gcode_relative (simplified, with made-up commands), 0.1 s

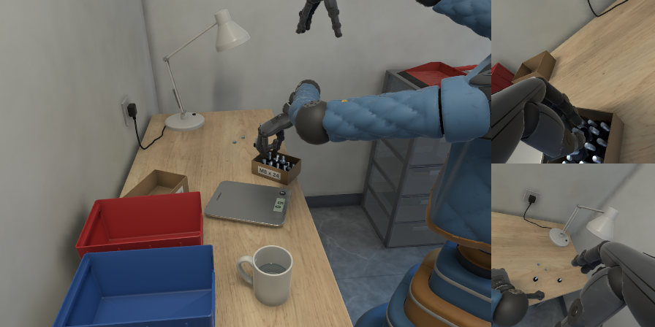R 551 3 1209, 0 0 -100, 100 0 0, 96, tips 17 -13 122, 29 106 124, 6 107 125, -18 107 121. L 617 127 853, 0 0 -100, -60 -80 0, 10, tips 17 -35 123, 25 -61 125, 6 -61 124, -13 -40 67. Camera 26 893 1384, 58 -63 -51, -75 -67 -2

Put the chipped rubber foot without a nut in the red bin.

T2 G91 G1 X0.0 Y0.4 Z-0.2 A0.0 B0.0 C0.0 S2.8
T2 M100 (index) -0.2 1.9 0.1
T2 M100 (middle) 0.0 1.6 0.0
